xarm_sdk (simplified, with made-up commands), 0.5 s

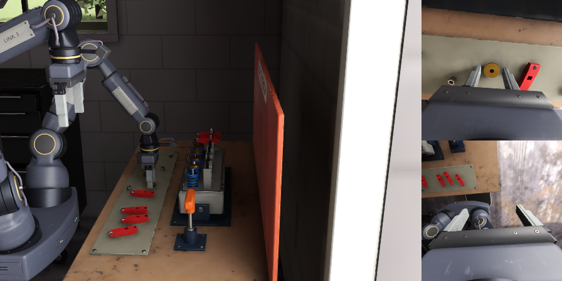R 309 -275 437, 0 0 -100, 0 -100 0, 110. L 386 313 18, 0 0 -100, -1 -100 0, 49. Base. Camera 672 -1368 738, -4 95 -32, 100 4 -1
right.set_servo_cartesian([308.9, -274.9, 436.8, 179.9, 0.1, 0.0])
right.set_gripper_position(850)
left.set_servo_cartesian([386.1, 312.8, 17.6, 179.8, 0.0, -0.4])
left.set_gripper_position(375)
base.move(0.0, 0.0, 0.0)

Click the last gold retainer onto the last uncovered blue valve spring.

right.set_servo_cartesian([308.9, -275.1, 436.8, 180.0, 0.1, 0.0])
left.set_servo_cartesian([385.4, 312.3, 17.2, 179.8, 0.1, -0.4])
left.set_gripper_position(0)
